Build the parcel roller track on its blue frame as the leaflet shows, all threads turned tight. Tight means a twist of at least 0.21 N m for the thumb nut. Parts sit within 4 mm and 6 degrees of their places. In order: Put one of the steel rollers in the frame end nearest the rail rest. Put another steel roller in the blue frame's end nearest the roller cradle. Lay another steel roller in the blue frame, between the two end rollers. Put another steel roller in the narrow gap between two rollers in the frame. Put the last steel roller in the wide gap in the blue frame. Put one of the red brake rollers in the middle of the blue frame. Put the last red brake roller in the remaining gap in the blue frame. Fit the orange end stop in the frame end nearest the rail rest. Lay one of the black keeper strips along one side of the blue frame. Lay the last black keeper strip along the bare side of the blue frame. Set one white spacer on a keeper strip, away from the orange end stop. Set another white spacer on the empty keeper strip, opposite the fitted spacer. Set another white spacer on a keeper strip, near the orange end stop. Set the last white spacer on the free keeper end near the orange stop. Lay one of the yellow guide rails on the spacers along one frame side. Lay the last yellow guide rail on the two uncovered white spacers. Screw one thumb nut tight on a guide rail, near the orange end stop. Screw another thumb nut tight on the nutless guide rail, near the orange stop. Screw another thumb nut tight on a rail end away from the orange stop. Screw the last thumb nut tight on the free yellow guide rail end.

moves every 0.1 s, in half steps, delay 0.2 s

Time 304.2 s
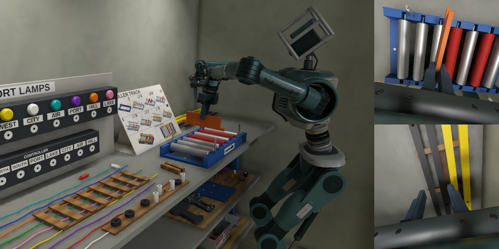C516 R522604766499600500413500550044e594549741 L526599623483598511557500582008e558533544

L554498598
L554500598500496500500
L553500596502496501500
L553498596502496501500
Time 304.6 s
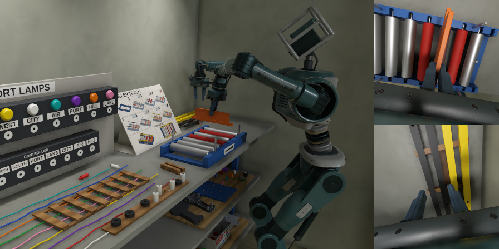C516 R522604766499600500413500550044e594549741 L537599644484598510554500584008e557531563

L553500596
L553504596500496500500
L550512590500496500500
L542536573
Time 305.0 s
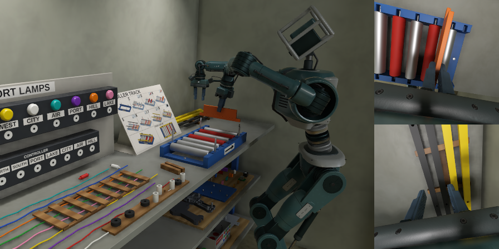C516 R522604766499600500413500550044e594549741 L549599665483598510552500585008e559531582

L528562551502498501500
L513574524
L504568508
L500542500
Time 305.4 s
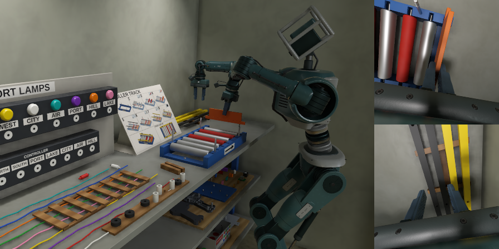C516 R522604766499600500413500550044e594549741 L557608678483598510550500587008e564536599

L501514498
hold
hold
hold
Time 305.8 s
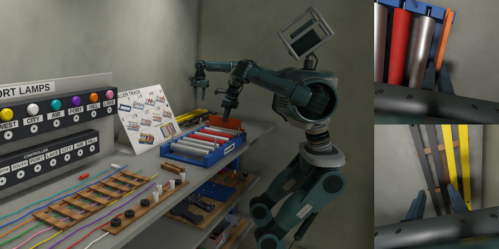C516 R522604766499600500413500550044e594549741 L557616679483598510550500587008e563540601

hold
L500500500
L500502500
L500506500
L500510500
L500510500
L500510500
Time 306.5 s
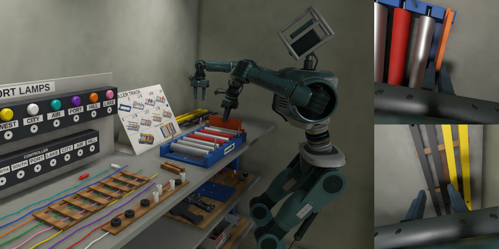C516 R522604766499600500413500550044e594549741 L557616679483598510550500587008e563541601

L500512500
L500512500
L500510500
L500510500
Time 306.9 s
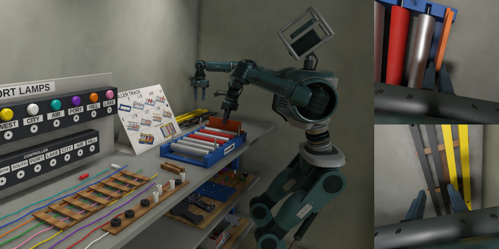C516 R522604766499600500413500550044e594549741 L557619679483598510550500587008e563542602

L500510500
L500510500
hold
L500500500
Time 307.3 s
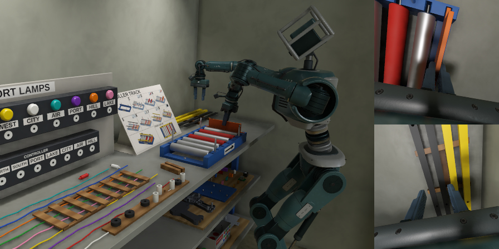C516 R522604766499600500413500550044e594549741 L557621679483598510550500587008e563543602

hold
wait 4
R497500497500500500486 L501500498500500500513
R486506480
R472516460 L498494499
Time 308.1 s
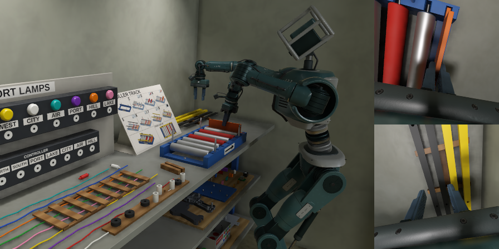C516 R522604766499600500413500550044e594549741 L557622679483598510550500587008e563544602

R460532445 L498466499
R457548442 L496436492500498500514
R460564447 L486424469499490502500
R469574457 L470434440499482504500
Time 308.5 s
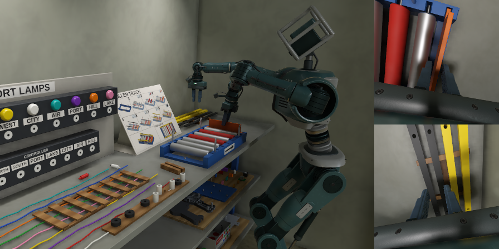C516 R517607759500600500413500550030e590551739 L557619678483598510550500587021e563542601

R479572471499500502500 L460460415498476506500
R487558483 L454484403498474506500
R495532492 L452496398498472506500
R497512497 L453500396497470508500
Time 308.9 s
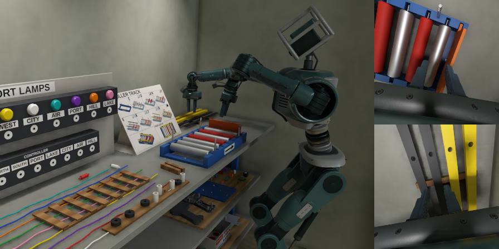C516 R510622750499600500413500550030e583557734 L551606667479597507539502592035e561532591

L455500396497472508500
L454498398498472506500
L452500398498472506500
L453500396497470508500e507482432
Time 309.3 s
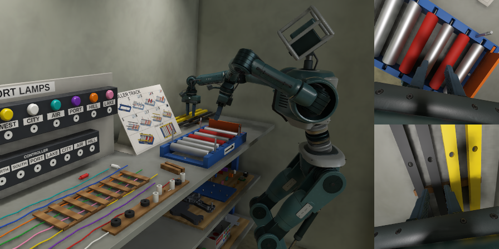C516 R509627749499600499413499550030e582559733 L541605645473596501519504598035e559527573

L455498396495470507500
L455498396495472507500
L453500396498472506500
L453498396498472506500
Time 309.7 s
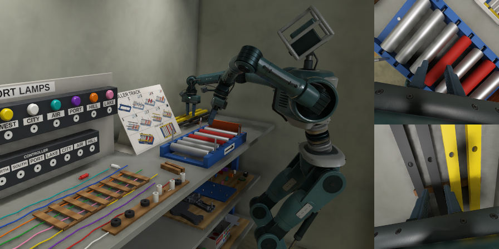C516 R509626749499600499413499550030e582559733 L531605623469595494497506600035e560524558

L455498396497472508500
L455498396497470508500e519498447
L455498396497470508500e518502449
L455498396497472508500e514522439
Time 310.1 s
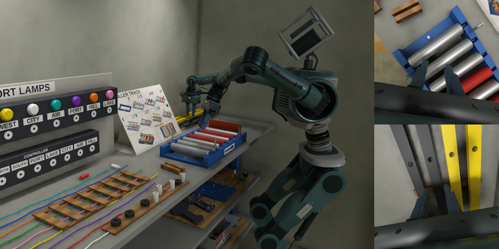C516 R509626749499600499413499550030e582559733 L521605600466593486476506597035e563524543

L455498396497472508500e510534438
L455500394498470506500e511540440
L457500395497470508500e511534451
L457500395497472508500e512534455
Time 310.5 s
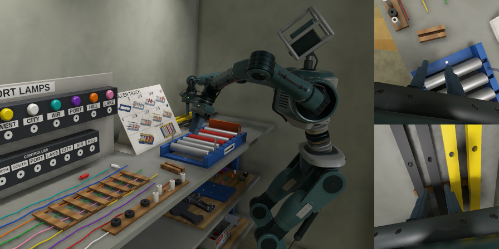C516 R509626749499600499413499550030e582559734 L511604578466591477456506589035e566528531

L456498397497472508500e512532462
L455498396497472508500
L455498396497472508500
L456498397497472508500
